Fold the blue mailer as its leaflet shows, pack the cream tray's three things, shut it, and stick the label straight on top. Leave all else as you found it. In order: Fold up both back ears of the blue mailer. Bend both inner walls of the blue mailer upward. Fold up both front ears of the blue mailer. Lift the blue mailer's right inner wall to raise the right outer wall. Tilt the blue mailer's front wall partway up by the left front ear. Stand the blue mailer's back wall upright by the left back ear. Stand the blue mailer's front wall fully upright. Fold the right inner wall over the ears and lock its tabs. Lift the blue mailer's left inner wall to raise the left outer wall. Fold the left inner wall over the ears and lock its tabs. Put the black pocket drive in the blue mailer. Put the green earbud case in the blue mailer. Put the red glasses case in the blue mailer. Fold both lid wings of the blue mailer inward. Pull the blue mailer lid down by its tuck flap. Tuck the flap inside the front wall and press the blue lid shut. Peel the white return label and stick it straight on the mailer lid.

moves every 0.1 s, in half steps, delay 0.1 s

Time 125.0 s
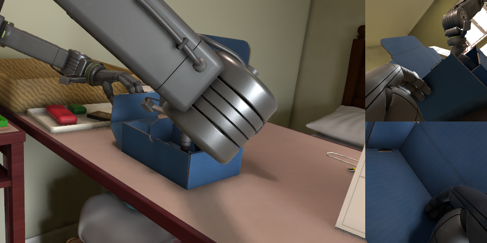C516 R511578447500600500548500588056t513509605i517578605m503577605r489579602l477580590e511524352 L471561490557576467434565538046t513490605i518432605m504432606r490431602l477429592e370516489

L556510439495524493500e564556473
L555508445497528495500e573546477
L553506455504528503500
L547506464512528512500
L539504466524524527500m499500500
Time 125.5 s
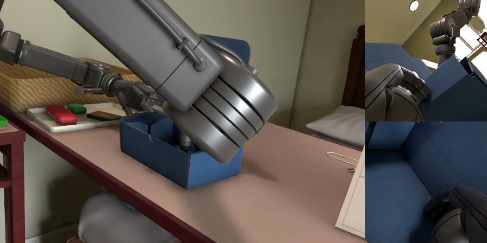C516 R511578447500600500548500588056t513509605i517578605m503577605r489579602l477580590e511524352 L481563479552574457444568548046t513490605i518431605m504431605r490431602l477429592e384524486

L532502467536522539500
L528502467546516547500
L526504468552512548500
L521506473554508548500m500501500
L516510480553504546500
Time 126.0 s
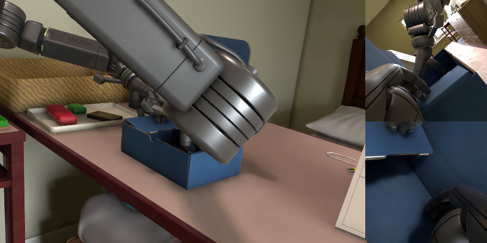C516 R511578447500600500548500588056t513509605i517578605m503577605r489579602l477580590e511524352 L487564473526592471438539568047t513490605i518431605m503430605r490431602l477429592e392516491

L510510490545500541500i499500500
L507508495537498531500m500501500e547462511
L505504497523500518500e533474506
hold
Li501500500
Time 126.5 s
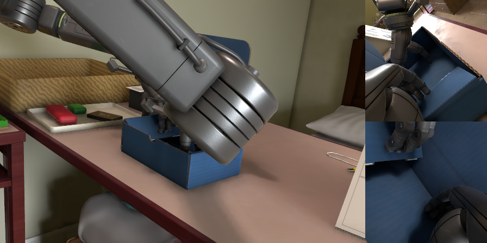C516 R511578447500600500548500588056t513509605i517578605m504577605r489579602l477580590e511524352 L488566472500600500434500575046t513490605i517431605m503431605r490431602l477429592e403507494

Lm501501500
hold
hold
Lt499500499
Lm500501500
L498502498
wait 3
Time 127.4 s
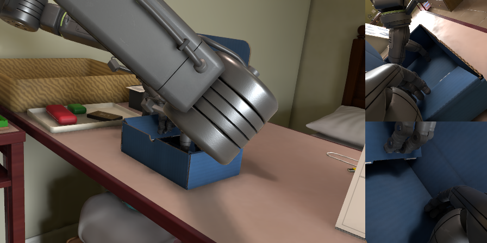C516 R511578447500600500548500588056t513509605i517578605m504577605r489579602l477580590e511524352 L488567472500600501434499575047t512491604i518431605m504431605r490431602l477429592e403507494

L496506501t500496500i500503500r500503500l500503500
L491512504498504498500t500491500i500508500r500505500l500508500
L491520506503506494500t501494500i500503500m500501500r500506500l500506500
L493524507508506487500t501493500i500502500m500502500l500503500
L493526505516506480500t501493500i500504500m500504500r500504500l500502500
L493526505521506475500l500502500
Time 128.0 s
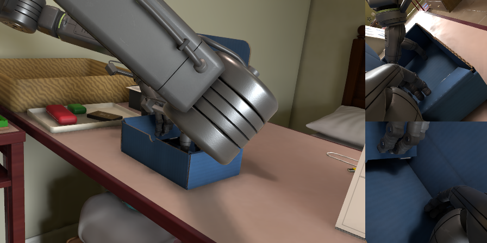C516 R511578447500600500548500588056t513509605i517578605m504577605r489579602l477580590e511524352 L487570473504600503436500577038t513484604i518434605m504433605r490437603l477435592e400508494

L495522505523506472500t500495499i499505499m500504499r500504500l500504500
L497518506526506470500t500495499i500505499m500504500r500504500l500504500
L498512502518504477500t500496499i500505499l500504500
Lr500502500
Lt500498500m500502500
